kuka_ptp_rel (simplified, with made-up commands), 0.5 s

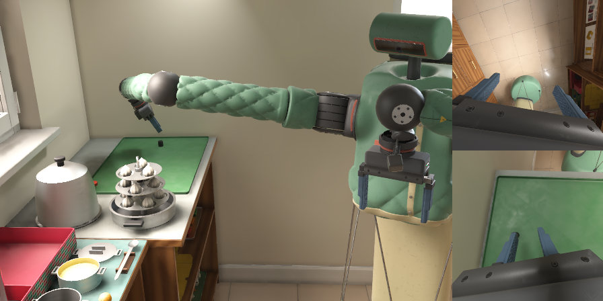R joints 111 54 90 75 -135 -80 -77, 6 -1054 109, -37 30 -88, 68 73 -3, 41. L joints 112 43 -91 110 110 -97 68, 685 132 323, 0 0 -100, 0 -100 0, 110. Torso joints 528. Base. Camera 1647 388 830, -77 -52 -36, -54 84 -5

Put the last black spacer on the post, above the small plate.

R: PTP_REL {A1 -0.24, A2 4.71, A3 1.92, A4 -5.18, A5 -2.57, A6 2.42, A7 -4.40}
L: PTP_REL {A1 -0.06, A2 0.04, A3 -0.02, A4 -0.08, A5 -0.02, A6 0.01, A7 -0.12}
